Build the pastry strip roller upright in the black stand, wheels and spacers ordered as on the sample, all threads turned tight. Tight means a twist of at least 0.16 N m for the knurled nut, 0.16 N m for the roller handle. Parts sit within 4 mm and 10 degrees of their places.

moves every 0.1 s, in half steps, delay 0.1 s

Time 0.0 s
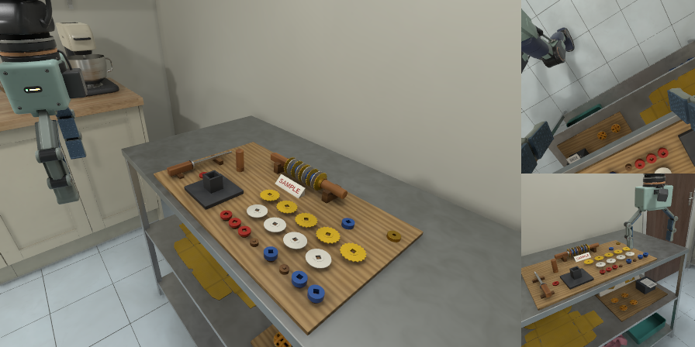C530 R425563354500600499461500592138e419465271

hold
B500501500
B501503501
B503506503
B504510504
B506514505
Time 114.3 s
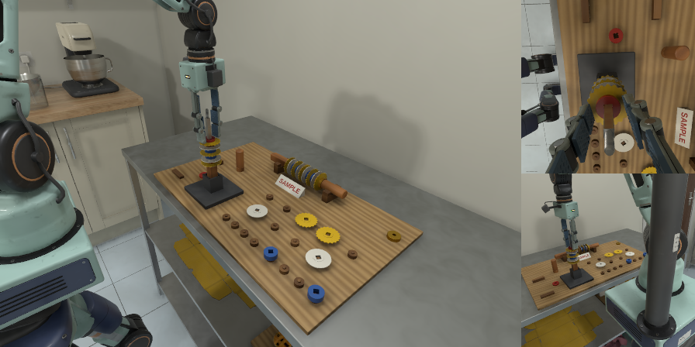C530 R467575436500600501563499578041e410465380

R538488470499498502500
R553500459499496502500
R562514454500492500526
R560540453500482500500
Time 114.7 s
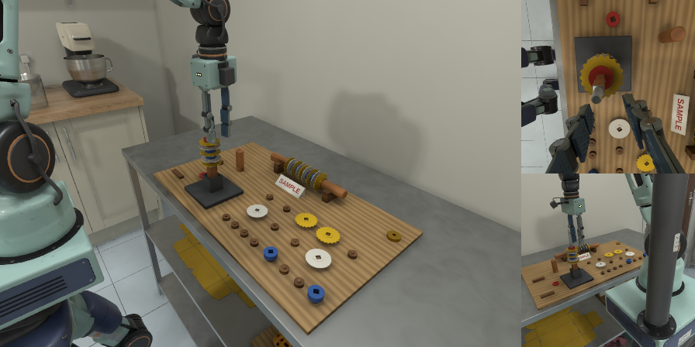C530 R477575427499600500560500580043e414466380

R552564456498472499500
R545576462498468499500
R545580462501466498500
R545580462501464498500
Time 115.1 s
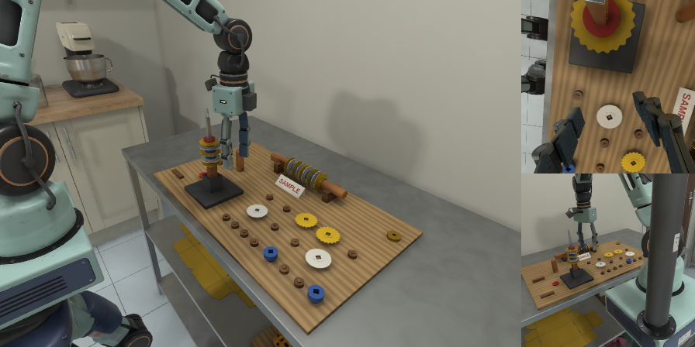C530 R486588419499600500543501590067e420469385

R545578462501466498500
R539572466500468500500
R536564469500472500500
R526546478501480498500
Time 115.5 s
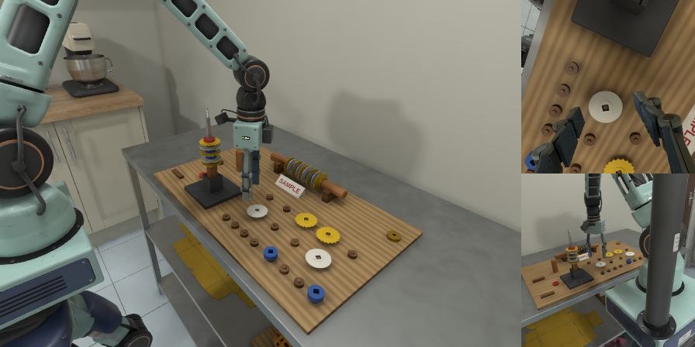C530 R497607411499600500517500599067e435477391

R516528487501488498500
R507512494
hold
hold
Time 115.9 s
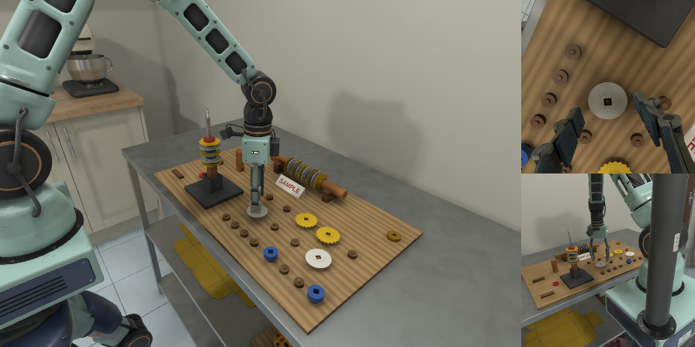C530 R499611409499600500511500599067e439479391

hold
R500506500
R500514500
R500524500
R500530500
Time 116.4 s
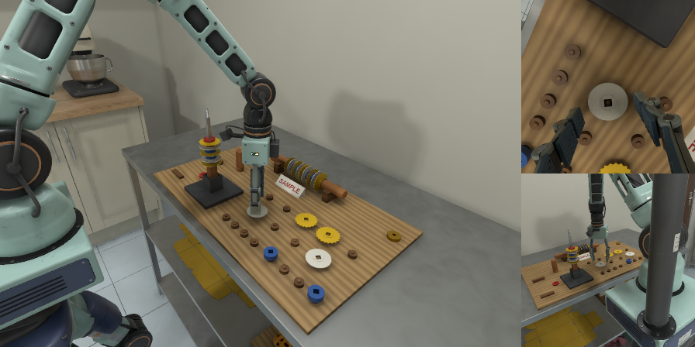C530 R499613409499600500512500599067e440480392

R500526500
R500518500
R498510499
hold
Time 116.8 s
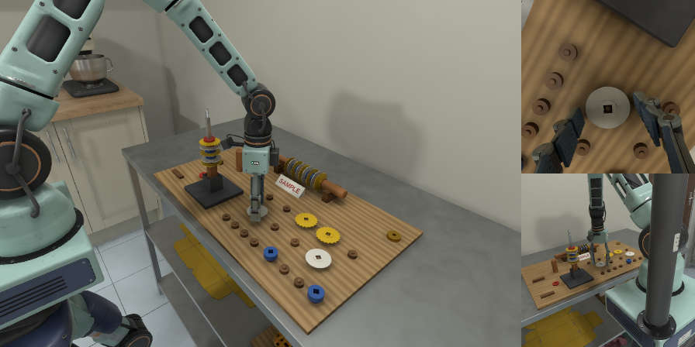C530 R499618409499600500512500599067e442482394

R500500500
R502500501500500500482
hold
hold
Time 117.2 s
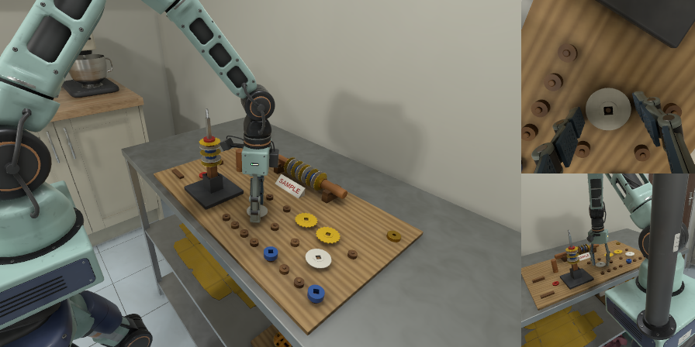C530 R499618409499600500512500599065e442482394

hold
hold
R500500500500500500492
hold
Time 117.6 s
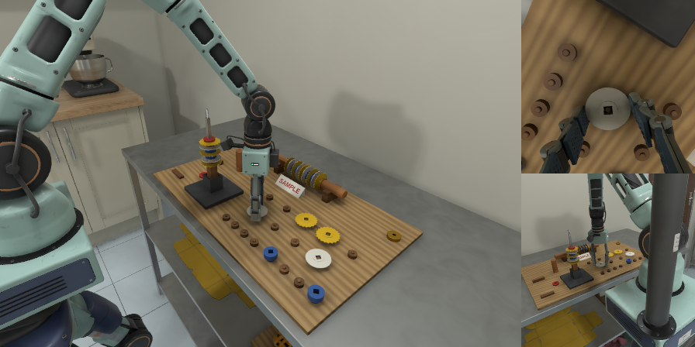C530 R499618409499600500512500599055e442482394

hold
R500488500
R497474501
R491456505500504500500
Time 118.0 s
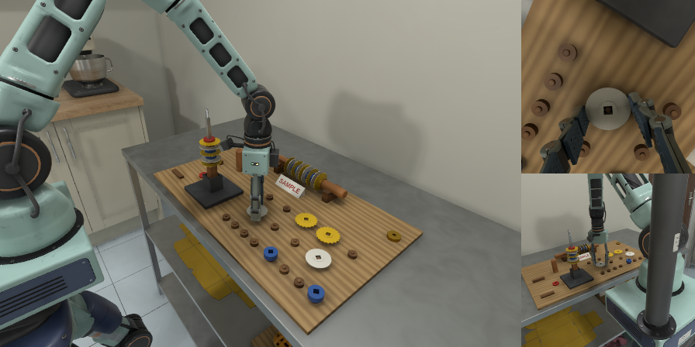C530 R499617409499600500512500599055e442482394

R485440511498510499500
R477422521500514500500
R471416525500518500500
R468412526499520502500
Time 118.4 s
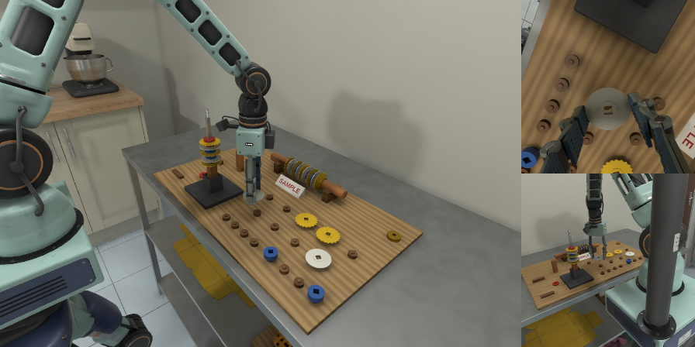C530 R495602412500600500520500598055e430473388

R467412528499520502500
R467410528499520502500
R467410528499520502500
R468412526500520500500e460480471
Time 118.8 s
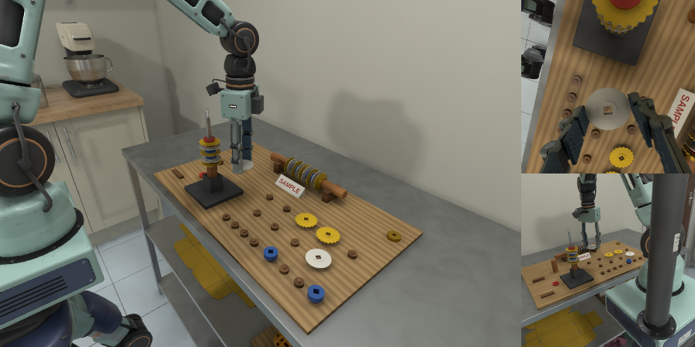C530 R489584417500600500533500594055e422468383

R468412526500520500500e464484471
R467410528499520502500
R467412528499520502500
R461426532500520500500
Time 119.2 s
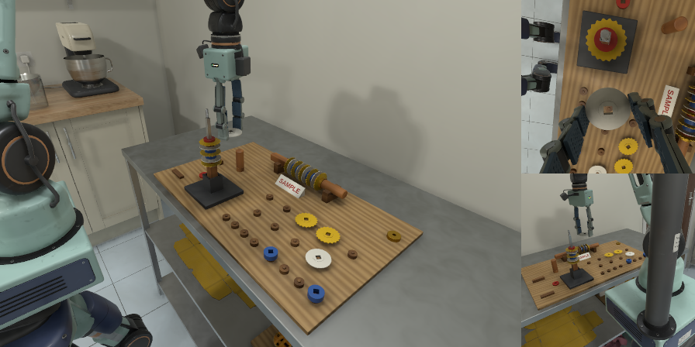C530 R481565423500600500547500588055e414464375

R455442538500522500500
R451472541499520502500
R453496542499516502500
R463506533500510500500
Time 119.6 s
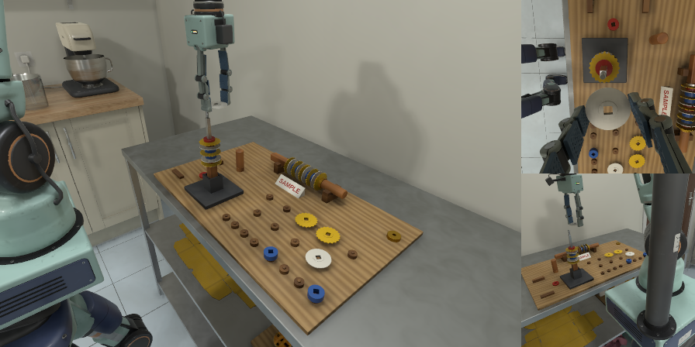C530 R471552432500600500562501579055e410463372

R475508520502506501500
R488506508
hold
R499500502500500500500
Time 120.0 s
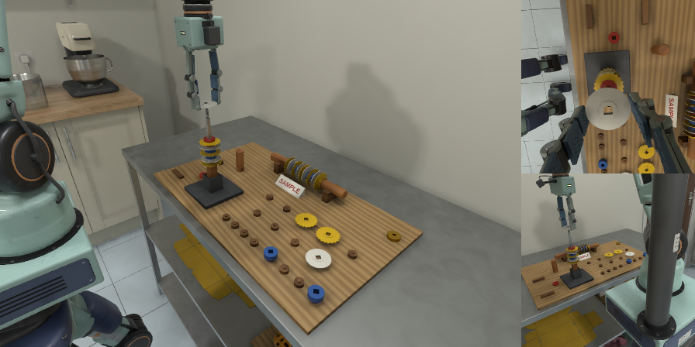C530 R466553436499600500565500576055e409463372

hold
hold
R500508500
R501518498499502502500
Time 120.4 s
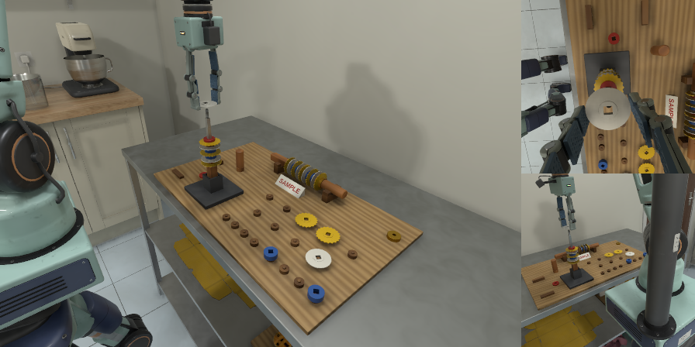C530 R466554436500600500565500576055e409463372

R503526499
R502530501
R500530500
R500532500
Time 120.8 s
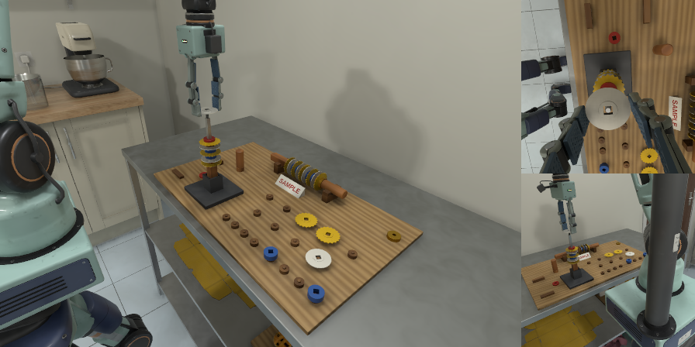C530 R466559436499600499566501576055e410464375

R500538500
R500546500
R500550500
R501550498
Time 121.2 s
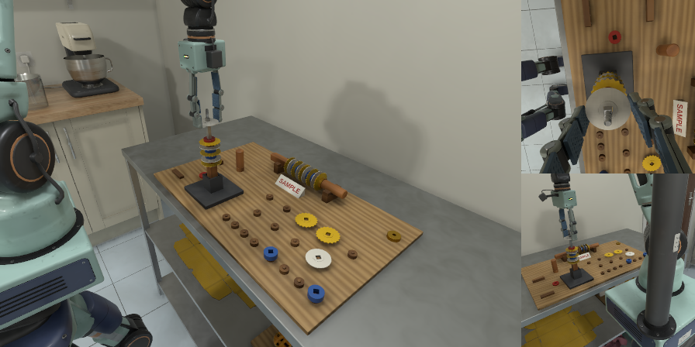C530 R466567436499600499566501576055e410465377

R498540499
R500524500
R500510500
R500504500502500501512
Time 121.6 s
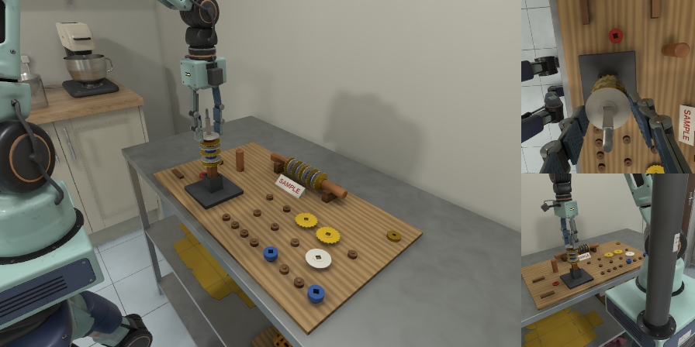C530 R466576436499600500566501576055e411466381

hold
hold
hold
hold
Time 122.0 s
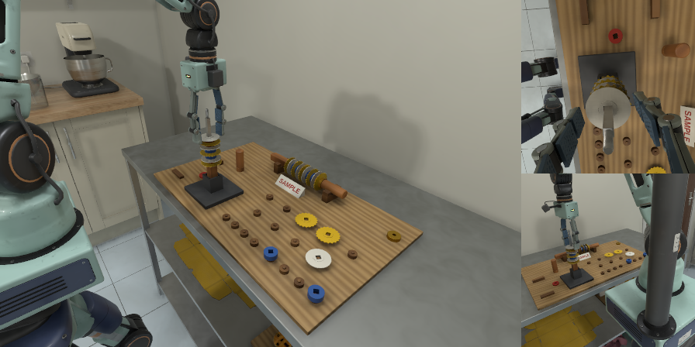C530 R466576436498600500566501576067e411466381

hold
R501486498
R504476495
R519474484
R536480469
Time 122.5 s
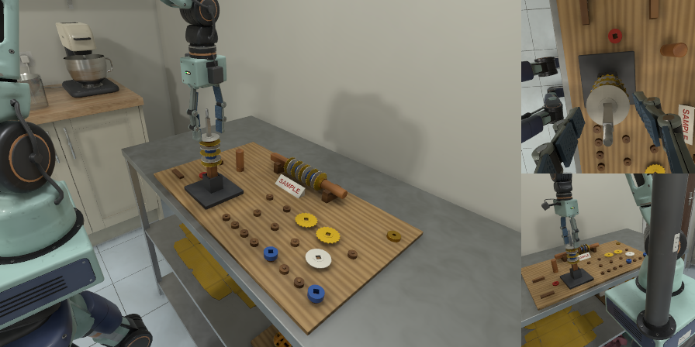C530 R467573435498600500565501576067e411465379

R556488451
R571496436
R572514423498504499500
R562532419498508499474
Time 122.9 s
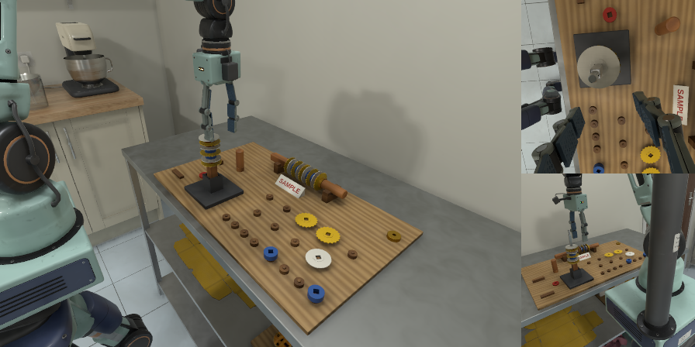C530 R478570426498600501566501576067e414465377

R549546421501510498500e519506507
R542556418501512498500e522508511
R536560420498512499500
R536562420498512499500
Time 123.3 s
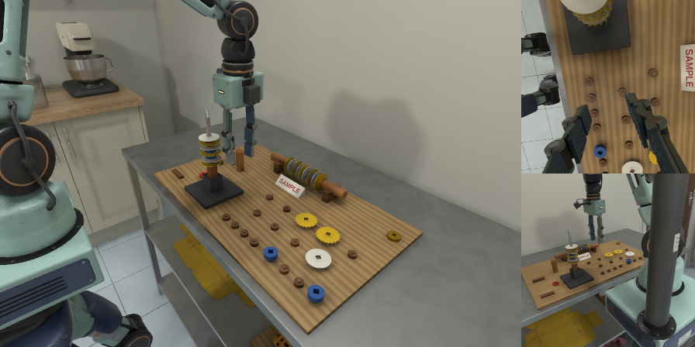C530 R490582405498600501572501570041e421467379

R536562420499512497500
R537560418499512497500
R537562418498512499500
R536560422498512499500
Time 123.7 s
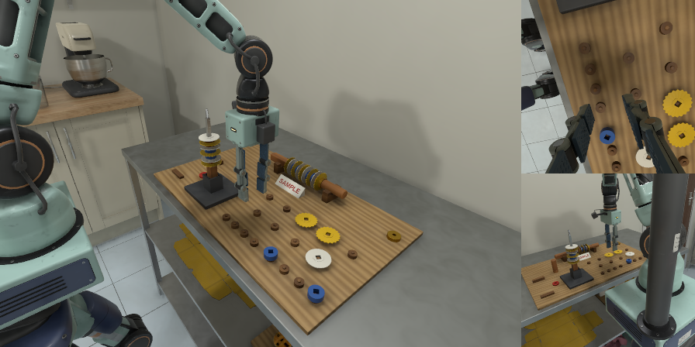C530 R497594390499600500577501564041e429470381

R534558425499512497500
R531552433501512498500
R523538449500508500500
R514522469498504499500
